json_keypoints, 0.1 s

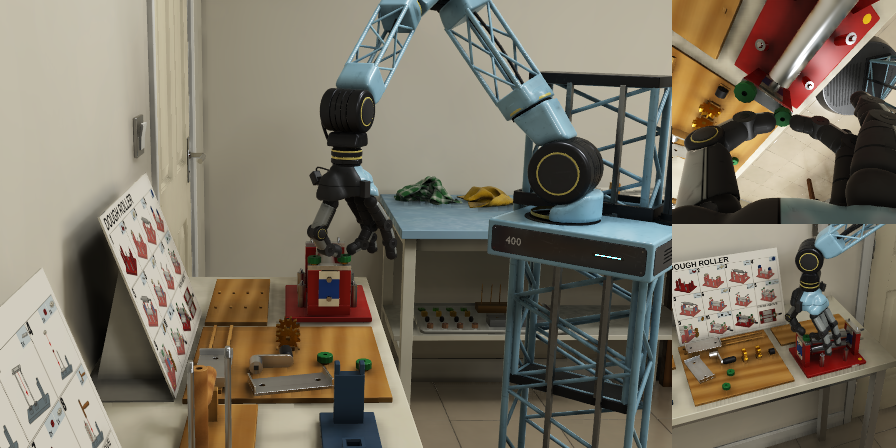R 515 -250 997, 0 0 -100, -97 25 0, 16, tips 0 -22 158, 30 95 176, 0 17 160, -30 94 176. Base. Camera 1805 712 1404, -78 -59 -21, -61 79 2
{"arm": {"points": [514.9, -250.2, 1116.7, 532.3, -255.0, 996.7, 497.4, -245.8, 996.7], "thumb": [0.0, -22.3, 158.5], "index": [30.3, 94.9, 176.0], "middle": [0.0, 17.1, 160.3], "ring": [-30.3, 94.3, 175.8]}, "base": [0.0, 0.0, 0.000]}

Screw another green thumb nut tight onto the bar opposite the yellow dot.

{"arm": {"points": [516.3, -249.2, 1113.8, 524.7, -255.4, 993.8, 507.9, -243.0, 993.8], "thumb": [0.0, -13.9, 154.0], "index": [30.3, 95.9, 176.0], "middle": [0.0, 3.4, 152.9], "ring": [-30.3, 95.2, 175.8]}, "base": [-0.1, 0.0, 0.000]}
